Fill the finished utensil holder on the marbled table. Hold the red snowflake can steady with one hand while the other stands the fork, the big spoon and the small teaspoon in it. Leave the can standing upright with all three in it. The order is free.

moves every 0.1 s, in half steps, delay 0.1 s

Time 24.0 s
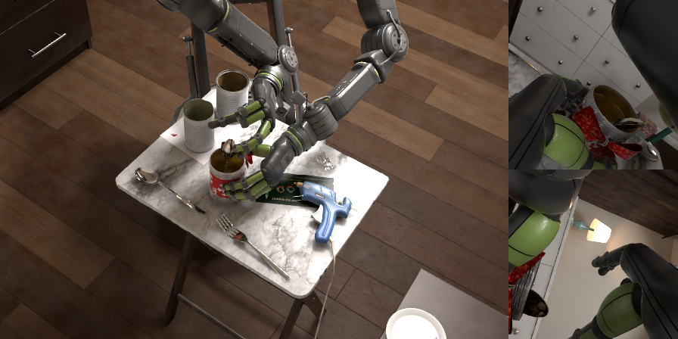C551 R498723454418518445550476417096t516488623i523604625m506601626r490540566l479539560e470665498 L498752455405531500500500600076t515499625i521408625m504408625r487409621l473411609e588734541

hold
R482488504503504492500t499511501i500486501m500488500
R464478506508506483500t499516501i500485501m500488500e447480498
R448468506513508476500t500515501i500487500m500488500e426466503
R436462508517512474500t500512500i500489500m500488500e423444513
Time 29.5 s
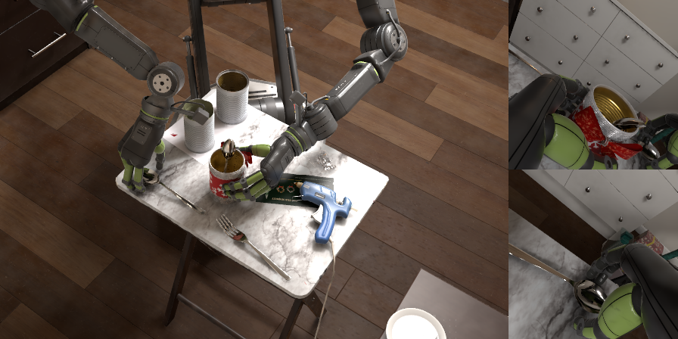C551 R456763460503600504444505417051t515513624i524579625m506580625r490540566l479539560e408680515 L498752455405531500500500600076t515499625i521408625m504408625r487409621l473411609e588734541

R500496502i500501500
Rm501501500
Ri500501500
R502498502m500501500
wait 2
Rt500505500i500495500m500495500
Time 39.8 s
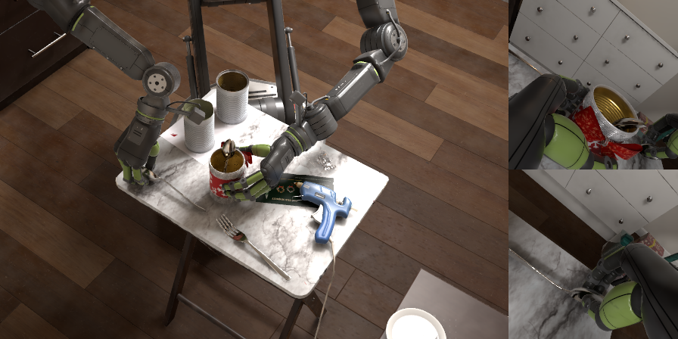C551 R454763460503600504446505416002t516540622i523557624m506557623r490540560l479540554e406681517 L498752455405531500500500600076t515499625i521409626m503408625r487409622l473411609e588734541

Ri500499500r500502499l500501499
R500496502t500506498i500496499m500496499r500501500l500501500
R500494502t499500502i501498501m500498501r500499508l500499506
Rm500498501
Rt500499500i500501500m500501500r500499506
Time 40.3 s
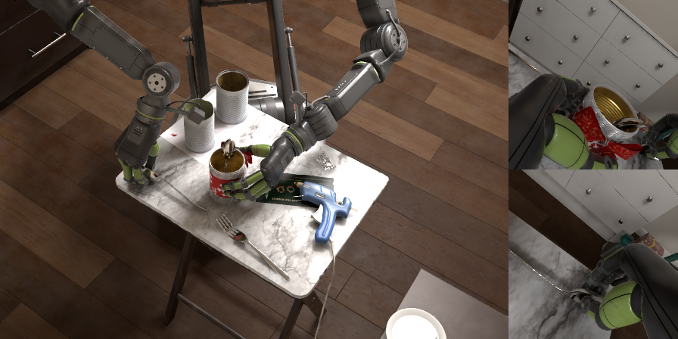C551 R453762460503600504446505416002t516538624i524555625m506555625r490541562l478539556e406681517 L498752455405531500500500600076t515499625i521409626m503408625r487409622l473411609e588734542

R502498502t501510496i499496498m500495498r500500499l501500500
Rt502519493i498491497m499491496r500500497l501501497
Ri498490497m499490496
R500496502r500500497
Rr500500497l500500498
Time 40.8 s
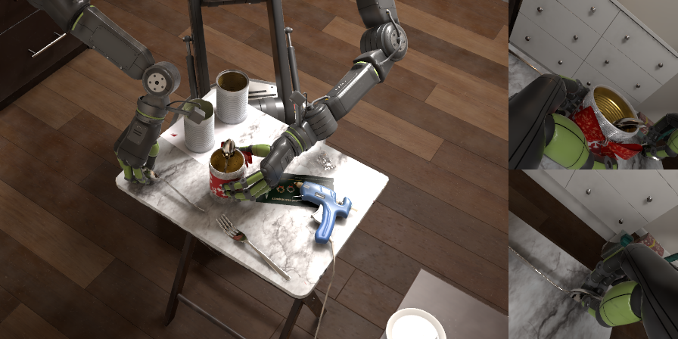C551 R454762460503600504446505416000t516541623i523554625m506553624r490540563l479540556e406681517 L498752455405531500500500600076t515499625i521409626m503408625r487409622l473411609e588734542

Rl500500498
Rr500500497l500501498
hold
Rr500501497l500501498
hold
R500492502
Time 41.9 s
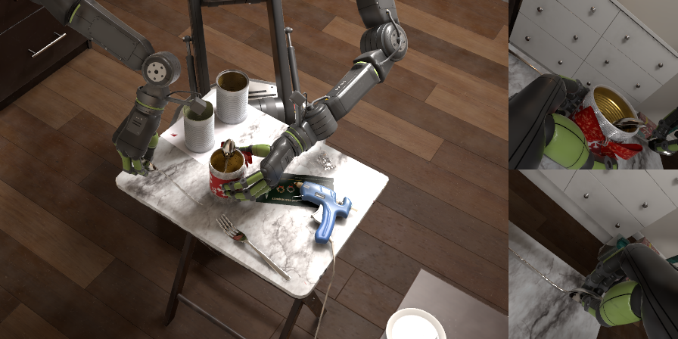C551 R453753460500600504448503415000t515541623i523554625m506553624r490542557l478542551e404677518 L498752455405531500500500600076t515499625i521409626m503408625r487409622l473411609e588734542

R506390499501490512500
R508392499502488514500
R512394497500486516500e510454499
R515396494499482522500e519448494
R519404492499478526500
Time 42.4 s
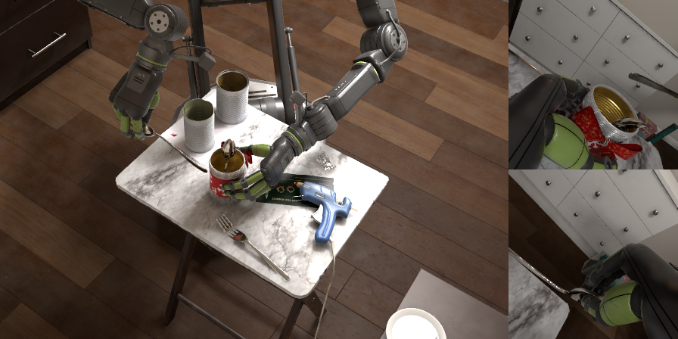C551 R454723459487599503457497410000t515541623i523554625m506553624r490542556l478542551e405666519 L498752455405531500500500600076t515499624i521409626m504408625r487409621l473411609e588734542

R521420491499478528500
R523432491499478528500
R523440489499476528500
R523446489499476528500
R525452491499476528500
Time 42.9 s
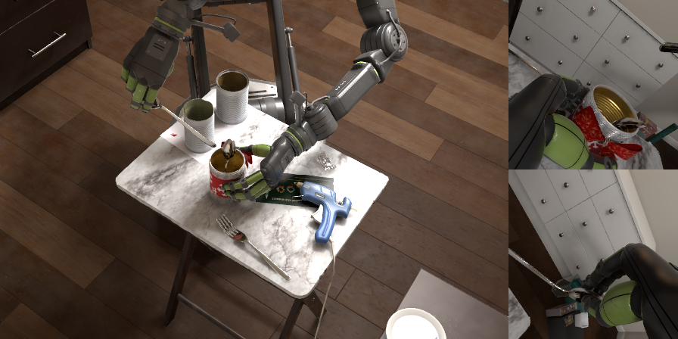C551 R459702456462592497480488403000t515541623i523553625m506553624r490542556l478542551e413655516 L498752455405531500500500600076t515499624i521409626m504408625r487409621l473411609e588734541

R529458491499476528500
R531468490497476529500 Lt501490501m500502501
R533476492497476527500
R537486494499476526500
R539496493499476528500
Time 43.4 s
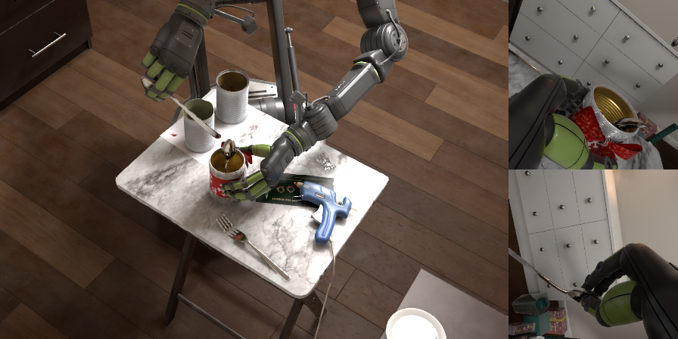C551 R466692453441579484506485401000t515541623i523553625m506553624r490542556l478542551e421648513 L498752455405531500500500600076t515499624i521409626m504408625r487409622l473411609e588734541

R543504493499476528500
R545510493499476528500t501515494i498490496r500501500
R547514492497476529500
R547518492497476529500
R545518493499474528500
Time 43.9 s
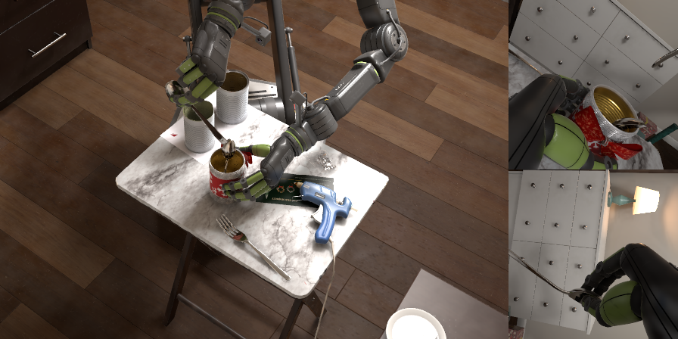C551 R478694449426558467535490407000t515541623i524553625m506553624r490543556l478542551e435646507 L498752455405531500500500600076t515499625i521409626m504408626r487409622l473411609e588734541

R543516493499476526500
R536512496498482520500
R526508497500486514500
R516504498499490510500
R512502501499494508500
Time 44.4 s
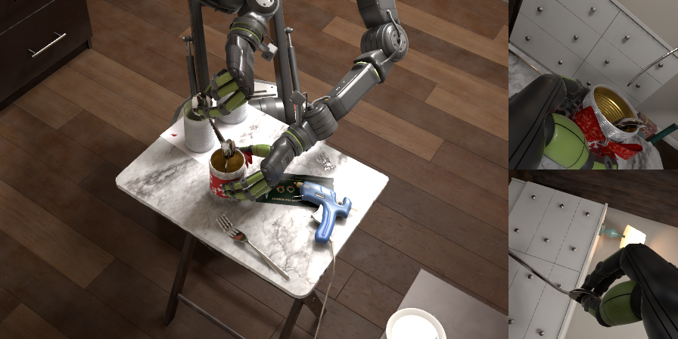C551 R488697447423543453552499415000t515541623i524553625m506553624r490543556l478542551e443646505 L498752455405531500500500600076t515499625i521409626m504408626r487409622l473411609e588734541

R506500501
hold
hold
hold
R502514504
R504532504500500498500
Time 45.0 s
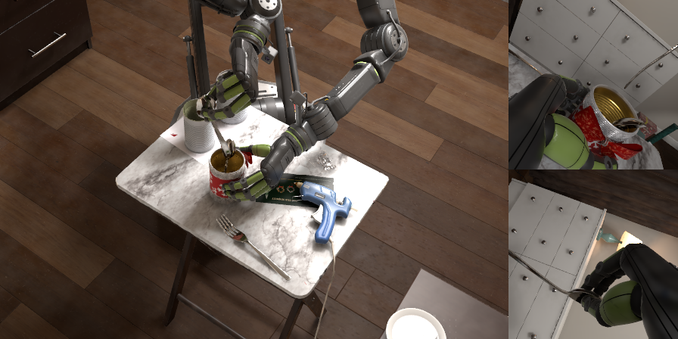C551 R489698446423540451553500415000t515541623i524553625m506553624r490543556l478542551e444647505 L498752455405531500500500600076t515499625i521409626m504408626r487409622l473411609e588734541

R506552503
R509564505
R509570505
R509570505
R509564505
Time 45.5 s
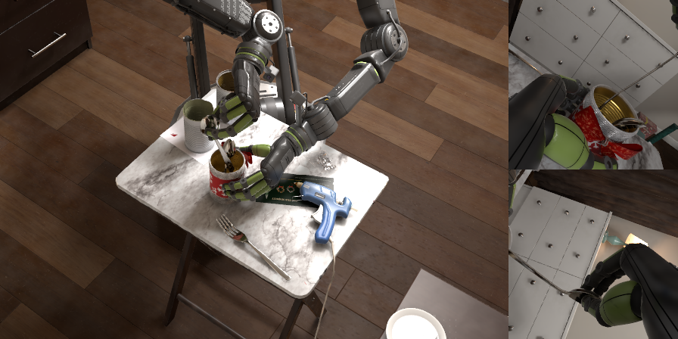C551 R490713447423541451553499415000t515541623i524553625m506553624r490543556l478542551e448654501 L498752455405531500500500600076t515499625i521409626m504408626r487409622l473411609e588734541

R506554503
R504538504
R502524504t500512496i498492497m500494497
R502510502t500504499i499497499m500498499
Rt500499500i500501500m500501500
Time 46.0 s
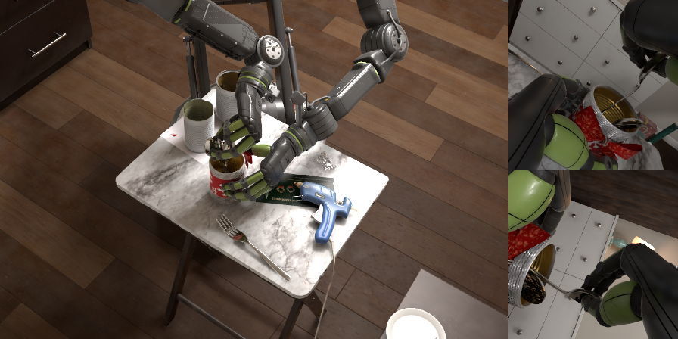C551 R492727448423541451553499415000t515540623i524553625m506553624r490543556l478542551e453662498 L498752455405531500500500600076t515499625i521409626m504408626r487409622l473411609e588734541

Rt500497500i500504500m500503500
Rt500496500i500505500m500505500
Rt500487500i501514500m500513500r500498503l500498504
Rt500489500i500511500m500511501r500499503l500499503
Rr500498506l501498506
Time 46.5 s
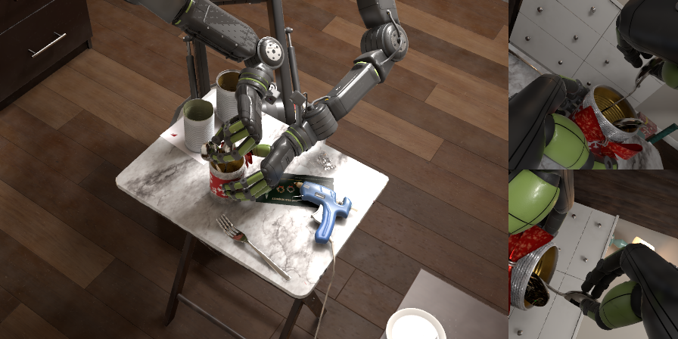C551 R492727447423541451553499415010t515534624i524560625m506559624r490543557l478542551e453662498 L498752455405531500500500600076t515499625i521409626m504408626r487409622l473411609e588734541

Rl501499502
Rl501498503
R502494504r500500502l501499503
R509484509t500500501r500500502
R520470514r500500502
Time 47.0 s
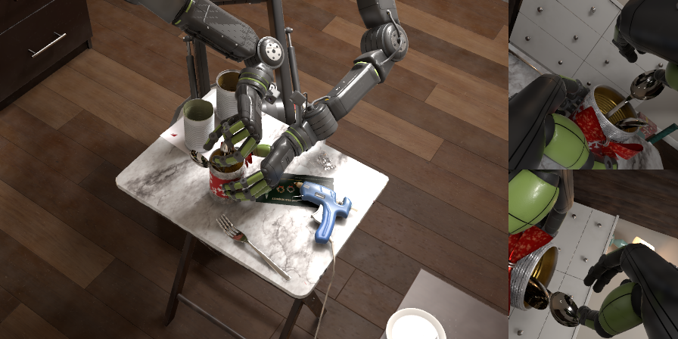C551 R492727448423541451553499415026t515526624i523567625m506567625r490541563l479539557e453662498 L498752455405531500500500600075t515499625i521409626m504408626r487409622l473411609e588734541

R530458519r500500502l500500501
R535450522
R531456523
R522468516
R511482509
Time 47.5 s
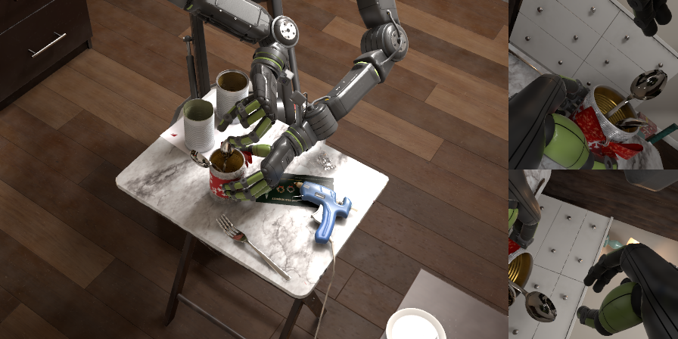C551 R499717452423541451553499415026t515526625i523567625m506567625r490541565l479539559e457656500 L498752455405531500500500600075t515499625i521409626m504408626r487409622l473411609e588734541

hold
R500498502
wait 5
R498500502
hold
hold
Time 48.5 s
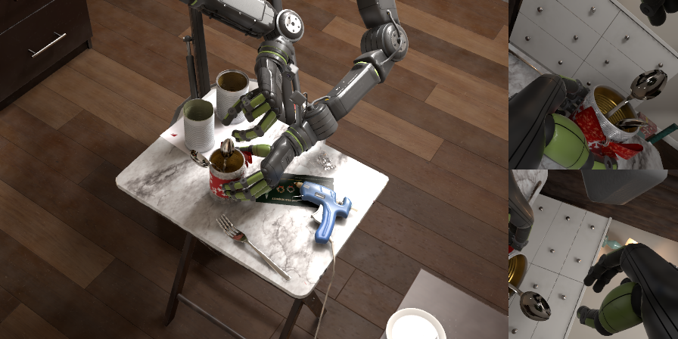C551 R501715453423541451553499415026t515526625i523567625m506567625r490541566l479539559e458655500 L498752455405531500500500600075t515499625i521409626m504408626r487409622l473411609e588734541

hold
Rt500499500i500502501
Rt500491501i499511502m499492494
Rt500477502i497525502m499479476
Rt500467499i495531499m500477460
Rt500470497i495527497m501487459
Ri494515496m501497473
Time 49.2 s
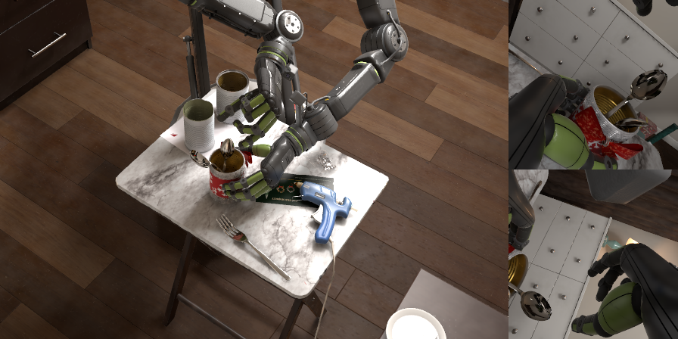C551 R501715453423541451553499415048t515506627i521591628m505546602r490541566l479539559e458655500 L498752455405531500500500600075t515499625i521409626m504408626r487409622l473411609e588734541

hold
hold
hold
R501482492497508494500t500515501i500488501
R504466479498516486500t500516501i500488502
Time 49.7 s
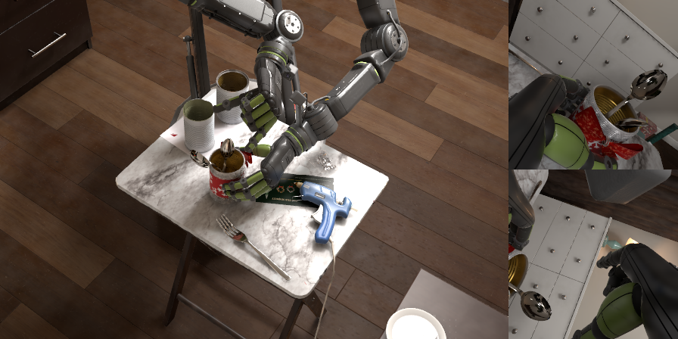C551 R501715453423541451553499415072t515488623i515605624m506543575r490541566l479539559e458655500 L498752455405531500500500600075t515499625i521409626m504408626r487409622l473411609e588734541

R504454469498520480500t500514499i500487501
R502446464497524476500t500509493i500488489
R501442462497526474500t501511486i500489488
R504440463497526476500t501510484i501489483
R504440463497526476500t501510488i501491490 L503494508
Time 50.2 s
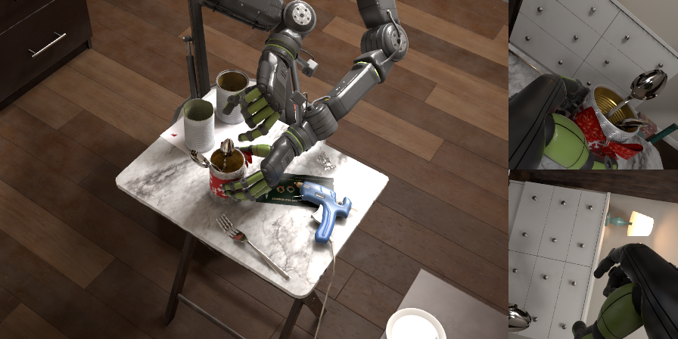C551 R501702444424557468531489406036t516512615i515582615m506543575r490541566l479539559e460652501 L498752455405531500500500600075t515499625i521409626m504408626r487409622l473411609e588734541

R503442461497526474500t499502498i500498498m500500499 L504492514
R501444462495526476500t499505499i500497499m500500497r500500498l500501499 L504492516
R500448464495526476500t500503499i501497499m500500499r500499500l500501500 L506494515
R500462468497526476500t501508497i502492496m500500498r500500499l500501499 L504500514
R501478472497526474500t501501499i500499500m500500502r500500502l500500501 L501502508
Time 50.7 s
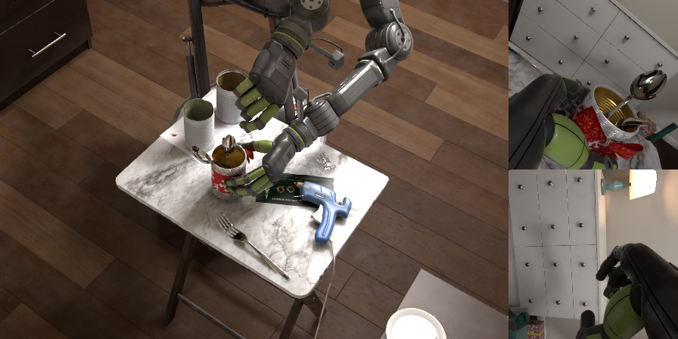C551 R502689434432571484506483402025t516519608i516575608m506543573r490541565l478539559e465651502 L499751458405531500500500600075t515499625i521409626m504408626r487409622l473411609e591733543

R499498476495526476500t500502499i500497499m500500501r500500501l501500500 L500500504
R498516480495524476500t500498500i499503501m500500502l501500501
R496536486495524476500
R495554491497526474500
R493572495497526474500
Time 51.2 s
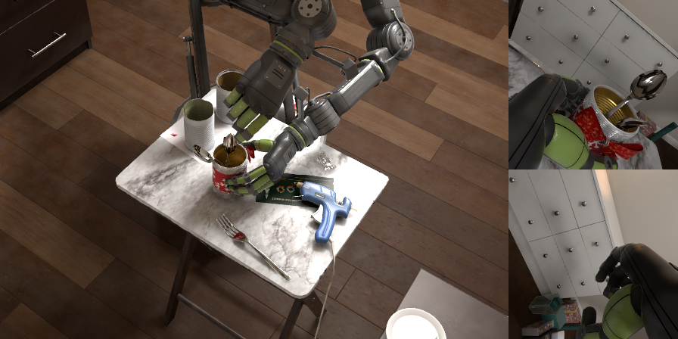C551 R503692428448585497477482404022t516521606i517573607m506543574r490540566l479539559e472655501 L499752459405531500500500600075t515499625i521409626m504408626r487409622l473411609e591734543

R494584497495526476500t500499500
R494588499495526476500
R494590501497526476500
R492596501497526476500
R492600501497524476500
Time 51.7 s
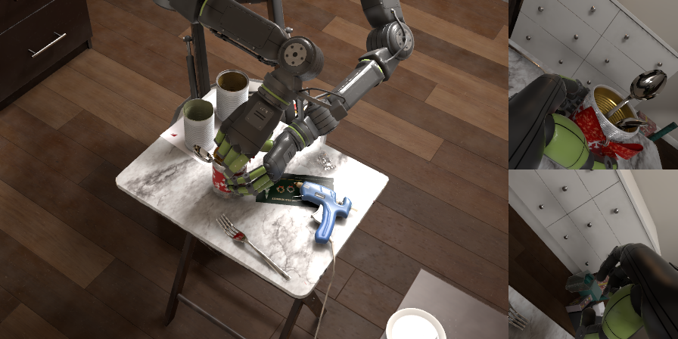C551 R502718427472596506447490416023t516520606i516574608m506543574r490540566l479540559e470671498 L499752459405531500500500600075t515499625i521409626m504408626r487409622l473411609e591734543

R494600501498520480500
R496600500498516484500
R498600502499512488500
R498598502499508490500
R498580502499506494500
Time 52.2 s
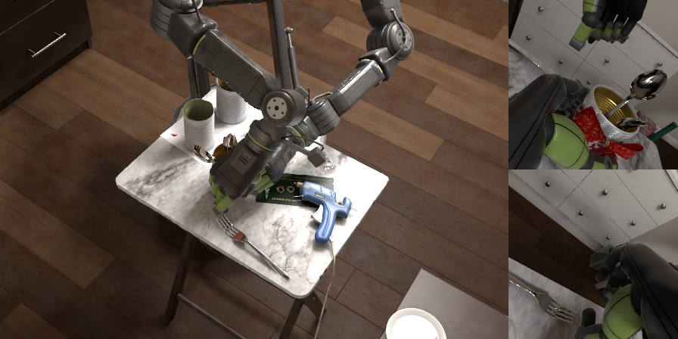C551 R502747427489599508433499426023t516520606i516574608m506543574r490540566l479540559e471686497 L499752459405531500500500600075t515499625i521409626m504408626r487409622l473411609e591734543

R498560502
R500540502498502498500
R500528502
R500512502
hold
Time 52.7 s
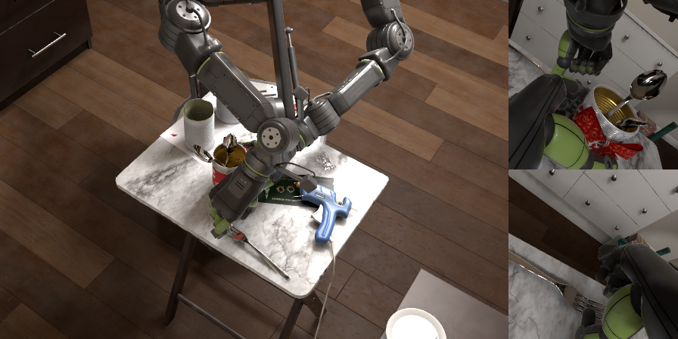C551 R502761427492599508431500428023t516520606i516574608m506543574r490540566l479540559e474692499 L499752459405531500500500600075t515499625i521409626m504408626r487409622l473411609e591734543

hold
hold
R500502504500498500500
R501506508500496498500
R501508508500496498500
R503506508500496500500e494512503
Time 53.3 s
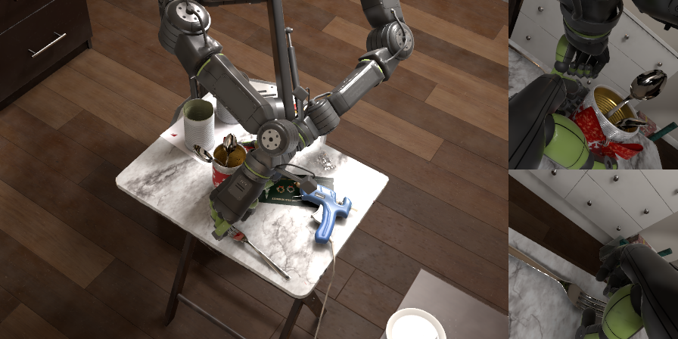C551 R502762428493599507432500426023t516520606i516574608m506543574r490540566l479540559e472693499 L499752459405531500500500600075t515499625i521409626m504408626r487409622l473411609e591734543

R503506506
R500508504
R500508502
R498508502
R498508502
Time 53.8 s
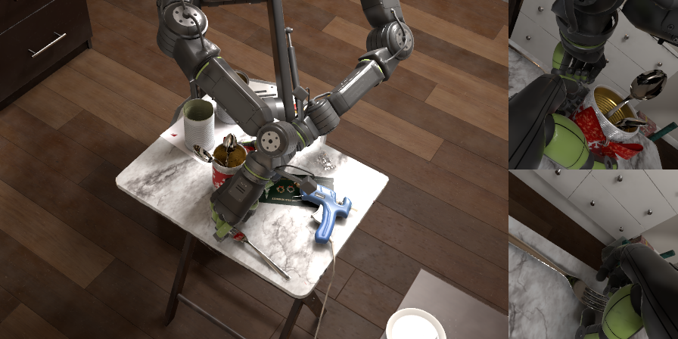C551 R502765428492599507433500425023t516520606i516574608m506543574r490540566l479540559e472695499 L499752459405531500500500600075t515499625i521409626m504408626r487409622l473411609e591734543

R500510502
R500508502
R500508502
R500508502
R500510504
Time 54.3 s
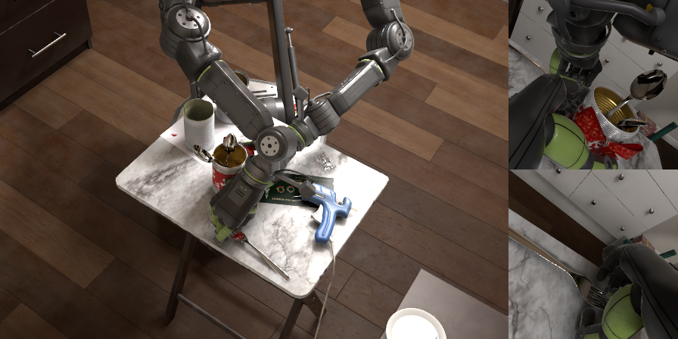C551 R502768428492599507433500426023t516520606i516574607m506543574r490540566l479540559e474697500 L499752459405531500500500600075t515499625i521409626m504408626r487409622l473411609e591734543

R500496502
Ri500500501
R498498502
hold
hold
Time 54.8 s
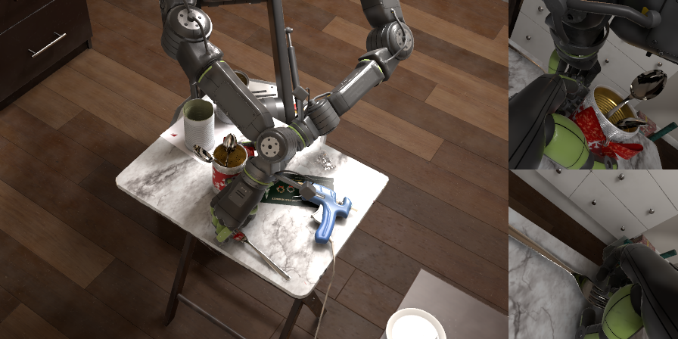C551 R502768428492599507433500426023t516520606i516574608m506543574r490540566l479540559e474697500 L499752459405531500500500600075t515499625i521409626m504408626r487409622l473411609e591734543

hold
Rt501505500i501495500
hold
Ri500495500
Rt500502500i500495500
Ri500495500
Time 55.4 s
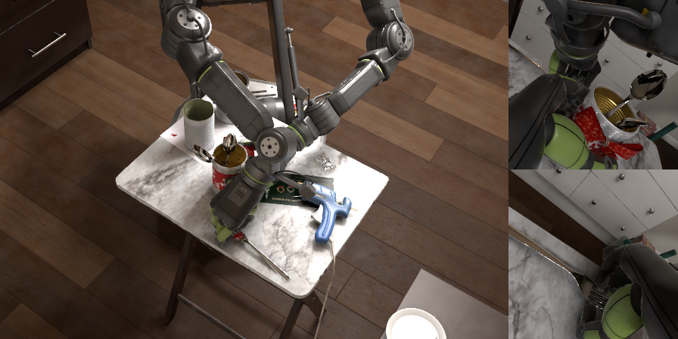C551 R502768428492599507433500426015t517525606i517568607m506543574r490540566l479540559e474697500 L499752459405531500500500600075t515499625i521409626m504408626r487409622l473411609e591734543

Rt500502500i501495500
Rt500503500i500495500
Rt500504500i500495500
Rt500504500i500495500
Rt500501499i500499499
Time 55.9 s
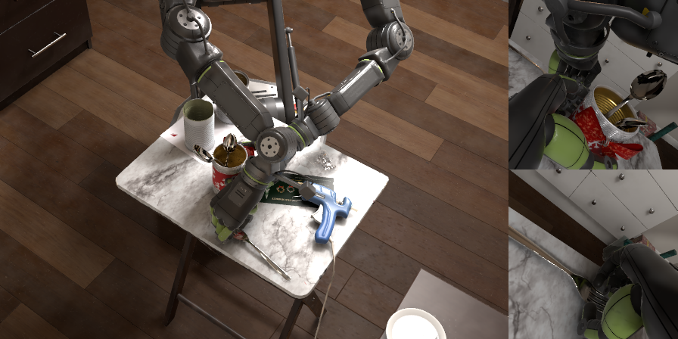C551 R502768428492599507433500426010t517528607i518562608m506543574r490540566l479540559e474697500 L499752459405531500500500600075t515499625i521409626m504408626r487409622l473411609e591734543

Rt501503498i501497498m500500498r500500498l500500498
Rm500500497r500500497
R500500502t501505498i501494498m500500497l500500497
Rt500505498i501493498m500500497r500500497
Rm500500497r500500497l500500498
Rt500506498i501492497m500500497l500500498
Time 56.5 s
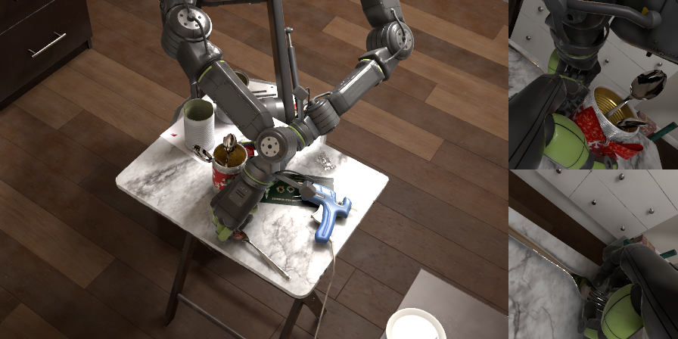C551 R502768428492599507433500426010t517529607i518563608m506543570r490540562l479540556e474697500 L499752459405531500500500600075t515499625i521409626m504408626r487409622l473411609e591734543

Rt500506497i501491496m500500497r500500497l500501498
hold
Rt501508497i502490496m500500497r500501497l501501498
R498500504
Rm500500497r500501498l500501498
hold
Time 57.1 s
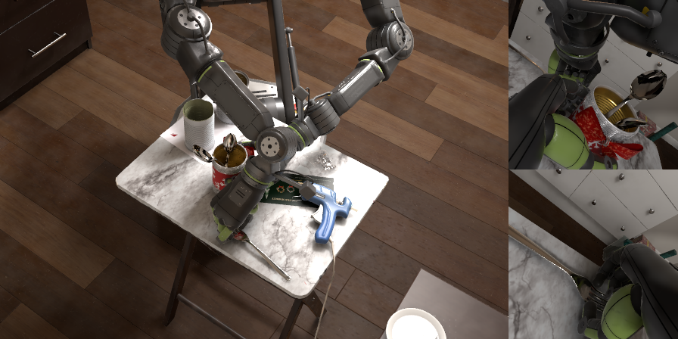C551 R502768428492599507433500426010t517529607i518563608m506544566r490541558l479541553e474697500 L499752459405531500500500600075t515499625i521409626m504408626r487409622l473411609e591734543

hold
R500488502t500508496m500501499r500501499l500500499
R500472502500498502500
R498438502498496504500
R498406502501492506500m500501499r499501499
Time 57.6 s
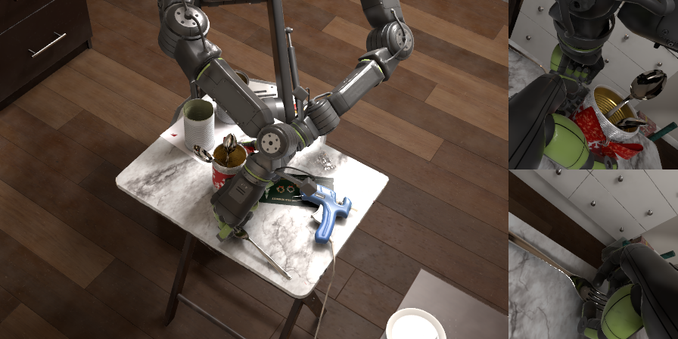C551 R502762428491599507434499424010t518529607i518563609m506544563r490542556l478542551e471693498 L499752459405531500500500600075t515499625i521409626m504408626r487409622l473411609e591734543

R498392500501488510500
R498392500504486516500
R494400501504482520500
R494408499505476524500
R492414497505474526500
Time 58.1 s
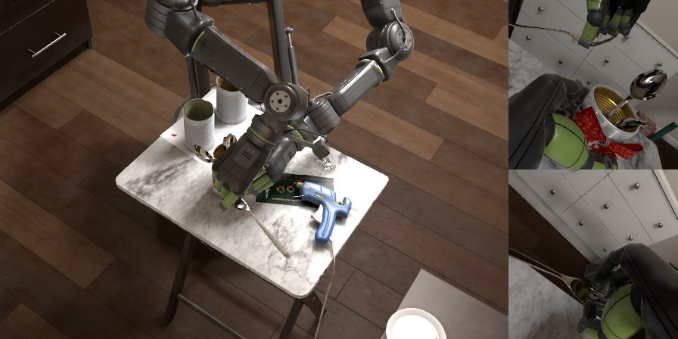C551 R501737428477597507446493416010t518529607i518563609m506545562r490542556l478542551e468680497 L499752459405531500500500600075t515499625i521409626m504408626r487409622l473411609e591734543

R492418497505474526500
R490418497503474526500
R490420499503474526500
R490424503505476526500
R491432505505476526500
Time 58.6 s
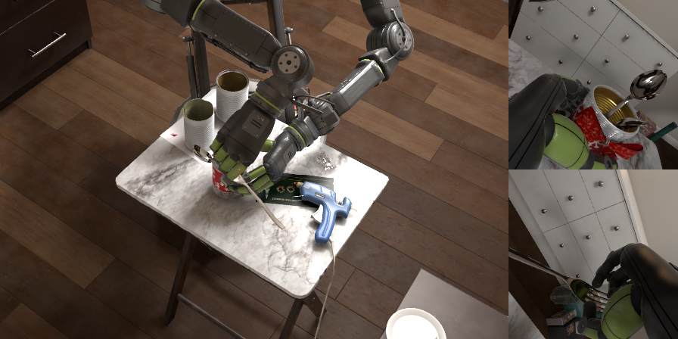C551 R497714427453588501472486405010t518529607i518563609m506545562r490542556l478542551e467667498 L499752459405531500500500600075t515499625i521409626m504408626r487409622l473411609e591734543

R491440511503474526500
R492450519503474524500
R491460525505474524500
R492470531505474526500
R493482541505474526500
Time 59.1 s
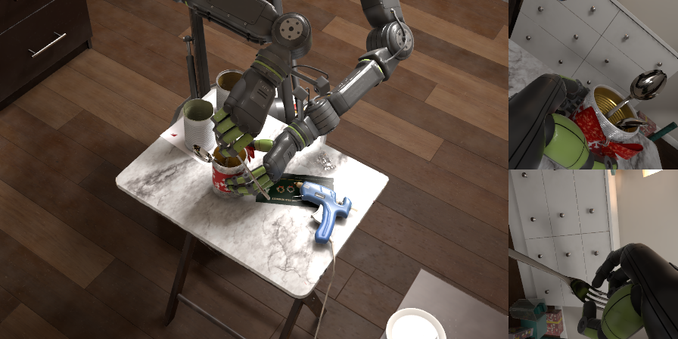C551 R494700430434574490500486401010t518529607i518563609m506545562r490542556l478542551e461657499 L499752459405531500500500600075t515499625i521409626m504408626r487409622l473411609e591734543

R494492547505476526500e468486506
R494498549503476526500
R494502553505476526500
R494502555505474526500
R494502553505476524500
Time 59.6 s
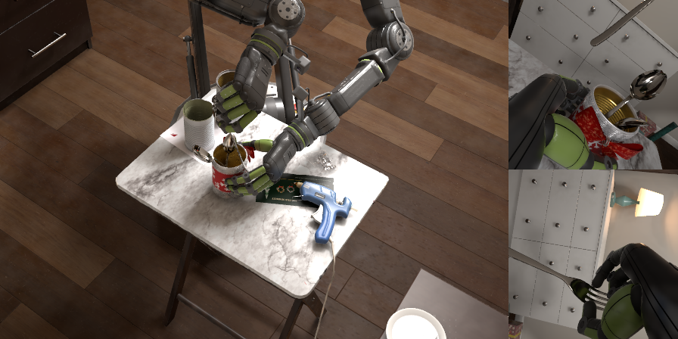C551 R492699443422557474527493404010t518529607i518563609m506545562r490542556l478542551e453652501 L499752459405531500500500600075t515499625i521409626m504408626r487409622l473411609e591734543

R495500543504480520500
R496500533504486516500
R497500525501490510500
R498500516501494506500
R499498508502498504500
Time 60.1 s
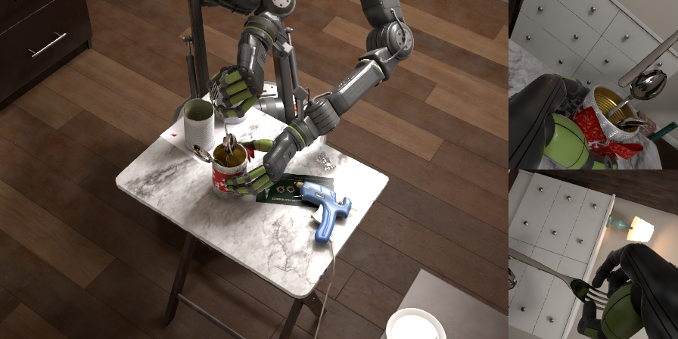C551 R490699452419545462543500410010t518529607i518563609m506545562r490542556l478542551e448648503 L499752459405531500500500600075t515499625i521409626m504408626r487409622l473411609e591734543

hold
R500498502500500500500
hold
R500500502
R504512504
R509530505500498498500
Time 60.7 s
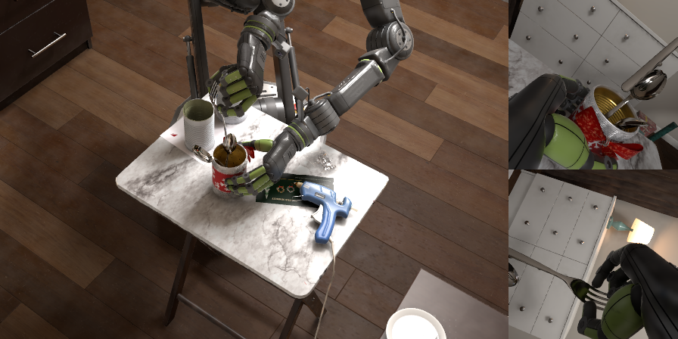C551 R490699452419545462543502410010t518529607i518563609m506545562r490542556l478542551e449648503 L499752459405531500500500600075t515499625i521409626m504408626r487409622l473411609e591734543

R511550505
R510564503
R508570501
R506570501
R504564504
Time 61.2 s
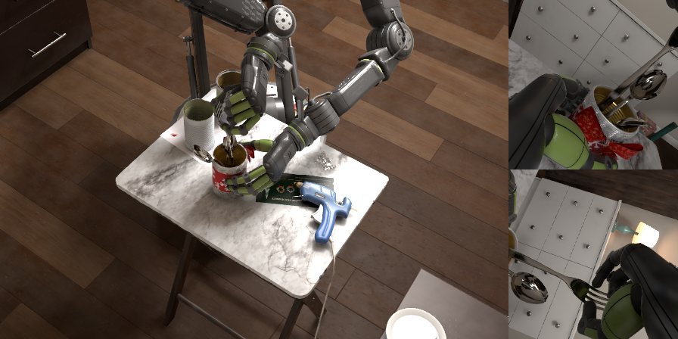C551 R493714452420545462544501410010t518529607i518563609m506545562r490542556l478542551e452655500 L499752459405531500500500600075t515499625i521409626m504408626r487409622l473411609e591734543

R502552502e509542489
R502536502e509530493
R502524502t500506497i501493496e504520496
R502510502t500502499i500497499e504510498
Rt500499500i500501500
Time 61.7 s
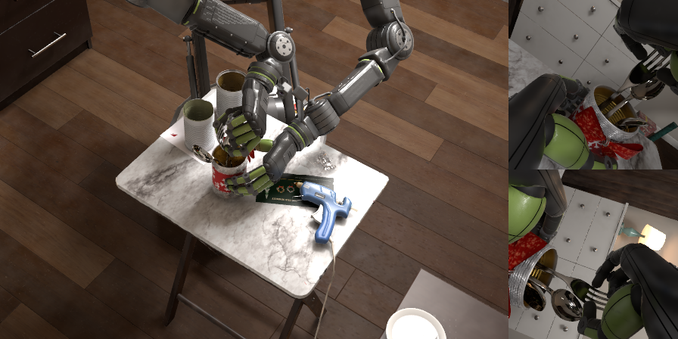C551 R494727453420545462544501410010t518529607i518563609m506545562r490542556l478542551e456664498 L499752459405531500500500600075t515499625i521409626m504408626r487409622l473411609e591734543

Rt500496500i500503500
Rt500494501i500506500
Rt499494500i499509499m500499505r500500503l501498502
Rt499497499i499506499m500498507r500499504l501498505
Rm500499508r500498507l500499504
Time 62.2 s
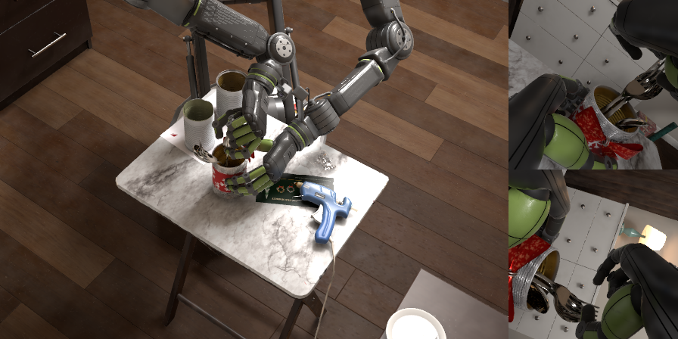C551 R494728452420546462544501410020t517523608i517570608m506544565r490542557l478540552e456664498 L499752459405531500500500600075t515499625i521409626m504408626r487409622l473411609e591734543

Rm500500506r500500504l500499503
Rm500500505r500500504l500500502
Rr500500502
Rr500500502l501500502
Rr500500502
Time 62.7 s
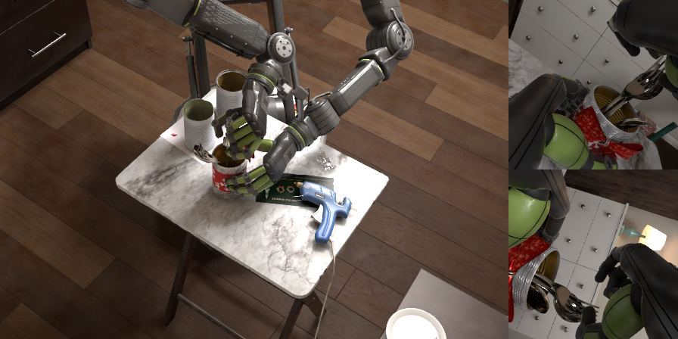C551 R494728452420546462544501410020t517522606i517572608m506543574r490541564l478539557e456664498 L499752459405531500500500600075t515499625i521409626m504408626r487409622l473411609e591734543

R500496502l500500502 Lt501493500i500505500m499502499
R509488507r500499501l500500502 Lt500498500i500502500m500501500
R519474510r500499501 Lt500501500i500499500m500499500r500499500l500499500
R528462515 Lt500503500i500496500m500496500r500496500
R534452518 Lt500505500i500494500m500494500r500494500l500496499
R541446521 Lt500512499i500488499m500488500r500486500l500486493
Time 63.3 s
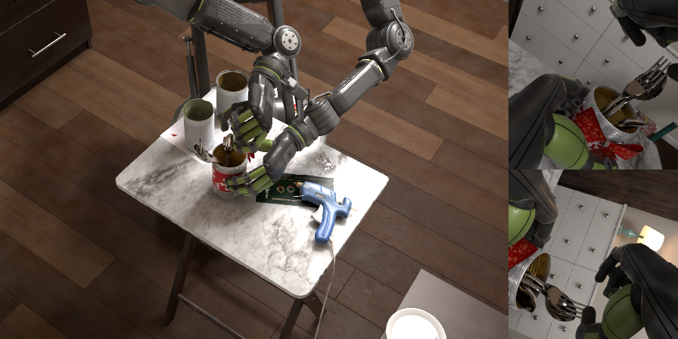C551 R498722455420546461544501410020t517522606i517572608m506543574r490540566l478539560e459660498 L499752459405531500500500600080t515501624i521406625m504406625r487407622l473409609e591734543

R545442521 L502498502t500509499
R545440523 L510496503l500492496
R545442523 L520494502l499495498
R537450520 L538488501
R526462515 L553484502
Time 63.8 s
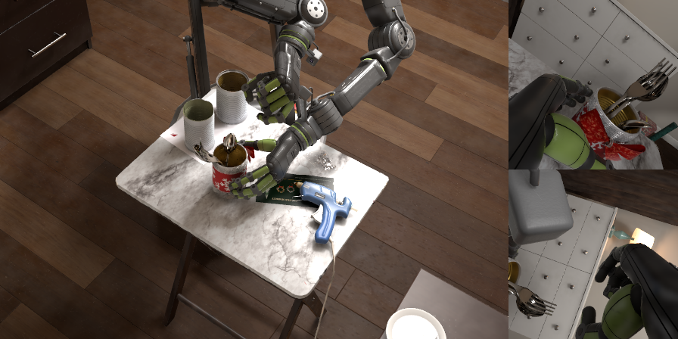C551 R510706460420546461544501410020t517522606i517572608m506543574r490540566l478539560e468653501 L503751459405531500500500600096t515511623i521395624m504395625r487395622l473397603e594733545

R517474510 L561478503
R513480507 L563474503
L565468502
R500496502 L565464502
L555466502
